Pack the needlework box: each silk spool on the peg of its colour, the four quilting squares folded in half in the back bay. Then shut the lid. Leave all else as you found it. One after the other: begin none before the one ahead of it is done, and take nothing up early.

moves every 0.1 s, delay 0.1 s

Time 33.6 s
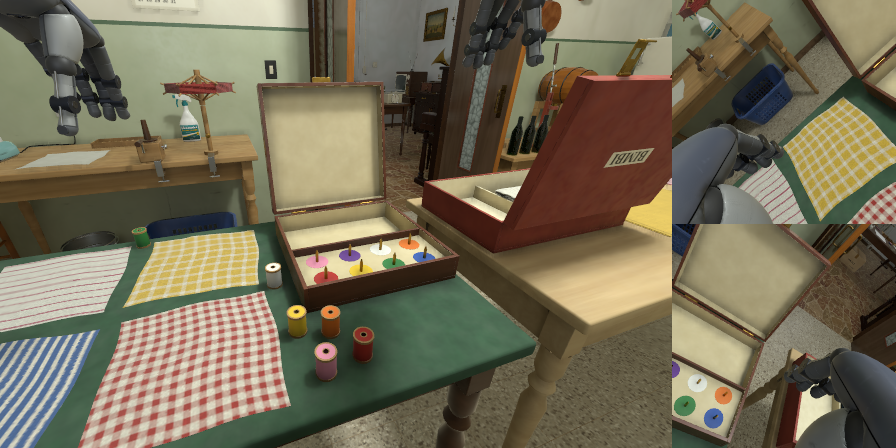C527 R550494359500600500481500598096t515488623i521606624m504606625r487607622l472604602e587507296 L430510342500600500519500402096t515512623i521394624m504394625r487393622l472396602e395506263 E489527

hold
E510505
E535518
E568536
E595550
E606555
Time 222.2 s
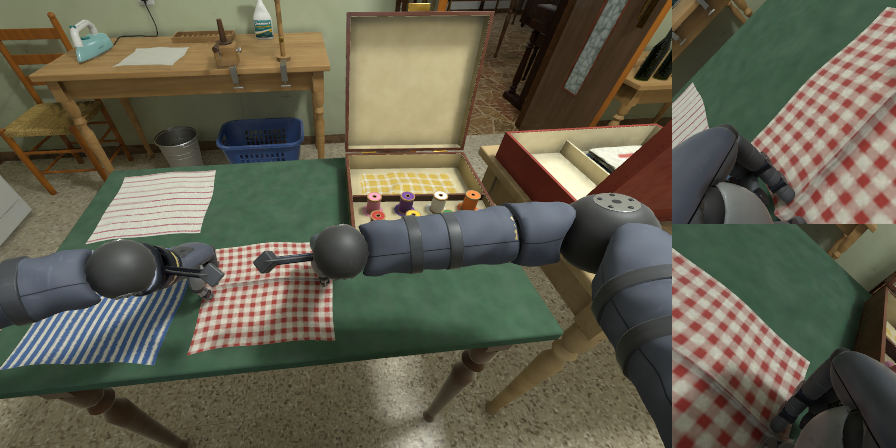C546 R492624339500600500485500599000t515535625i517553626m506544574r490540566l478539560e576564311 L438624333500600500491500400003t515467625i516441626m506456575r490460566l478461560e367561268 E502545

Rt500506500i500495499 Lt500493499i501507499
Rt500507500 Lt500492499i501509498
Rt501506498i501496499 Lt500493499
Rt501514495i502489496m500500498r500500498l500500498 Lt500493499
Rt502520492i503482492m500500497r500500497l501500497 Lt500497499i501504499
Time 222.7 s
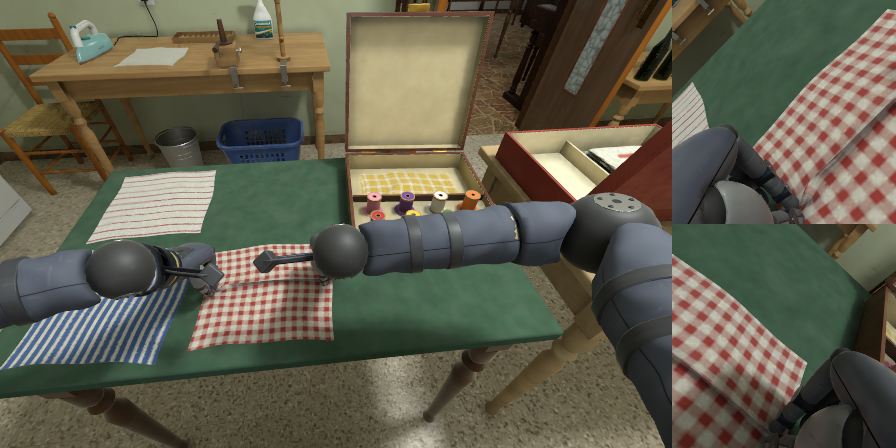C545 R492624339500600500485500599000t515537625i517550625m506544573r490540565l478539559e576564311 L438624333500600500491500400000t515461625i517449625m506456575r490460566l478461560e367561268 E502545

Rt502522492i503481492m500500497r500500497 Lt500495498i500502499
Rm500500497r500500497l501501497 Lt501488496i501508497m500500498r500500498l500500499
Rm500500497r500500497 Lt502480493i503515494m500500497r500500497l501500497
Rt502523492i502482492m500500497r500500497l500500498 Lt502477492i503516493m500500497
Rm500500497r500500497l500500498 Lm500500497r500500497l501499497
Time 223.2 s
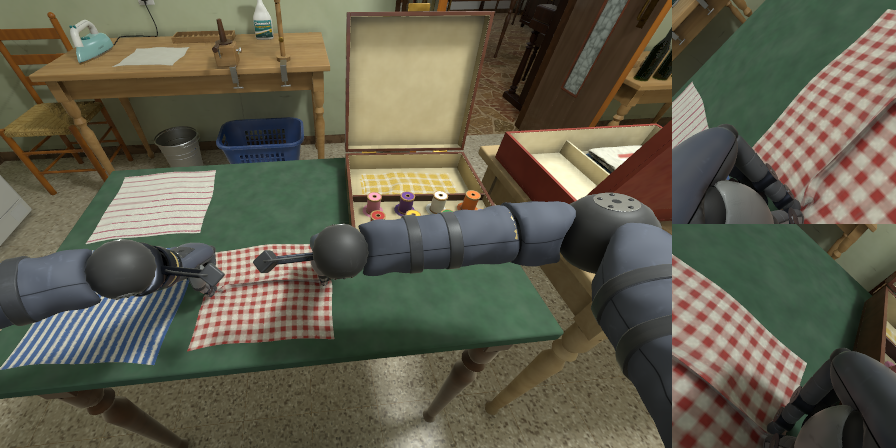C546 R492624339500600500485500599000t515537625i518549625m506544568r490540561l479540555e576564311 L438624333501600500491500400000t515461625i517453624m506456572r490460563l479461557e367561268 E502545

Rm500500497l500500498 Lt502476492m500500497r500500497
Rm500500497r500501497l500501498 Lm500500497r500500497l500500498
Ri503481491m500500497l500501498 Li503517492m500500497r500500497l500500498
Rm500501498 Lt503477492m500500497l500500498
Rr500501499l500501499 L499502501m500500497r500499497l500499498
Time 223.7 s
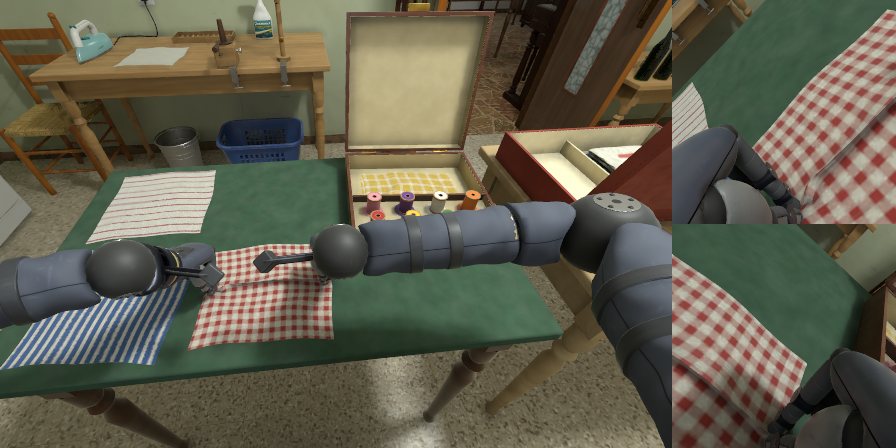C546 R492624339500600500485500599000t514538625i517549625m506544564r490541557l478541552e576564311 L438624333501600500491500400000t514459626i517451625m506456567r491460559l479460554e367561268 E502545

R501501501m500501499 L499501501m500500497l500499498
R501499501r499502499 L499500501m500500497
R501497501 L499497501m500499498r499499499l500499499
R500494500 L500495500l500499499
R500493500 L500494500r499499499
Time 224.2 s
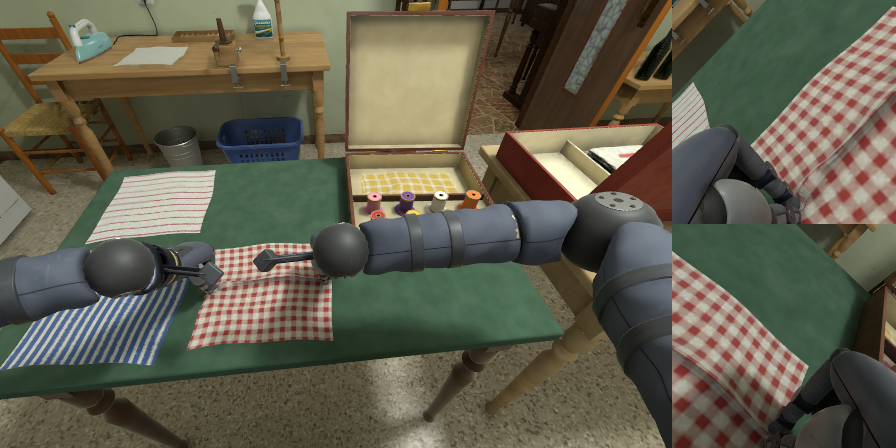C546 R492623339500600500485500599000t513538625i517549625m506545563r490543556l478542551e577563311 L438623333500600500491500400000t513458625i517450625m506455563r490458557l478459551e367560268 E502545

R500492500 L500493500r500499499
R500492500 L500491500
R500491500 L501491500r500499500
R500491500 L501491500r500499500
R500492500 L500491500
